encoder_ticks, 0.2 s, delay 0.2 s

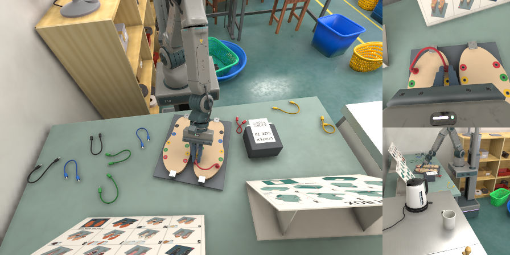R joints -30 24 -18 128 -111 13 142, 570 59 847, 60 -17 -78, -29 -96 -1, 10. Torso joints 425. Camera 884 65 1516, -57 -2 -82, 8 99 -8
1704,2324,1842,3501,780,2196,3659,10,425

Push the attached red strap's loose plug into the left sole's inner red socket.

1704,2325,1842,3501,781,2196,3658,22,425
